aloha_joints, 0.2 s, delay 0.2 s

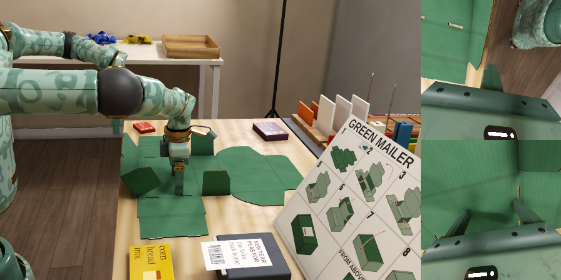R joints 102 8 -114 72 121 -80 90, 554 -36 15, 0 0 -100, -9 -100 0, 95. L joints 83 57 -80 125 114 -105 6, 411 216 69, 0 -8 -100, -100 9 0, 0. Torso joints 255. Base. Camera 377 -988 542, 24 89 -39, 97 -25 4
[1.445, 0.994, -1.398, 2.188, 1.985, -1.837, 0.098, 0.00, 1.782, 0.141, -1.982, 1.252, 2.118, -1.405, 1.568, 0.86, 0.255, 0.000, 0.000, 0.000]

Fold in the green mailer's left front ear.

[1.455, 0.846, -1.396, 1.963, 1.985, -1.848, 0.024, 0.00, 1.755, 0.133, -1.989, 1.230, 2.102, -1.389, 1.553, 0.87, 0.254, 0.000, 0.000, 0.000]
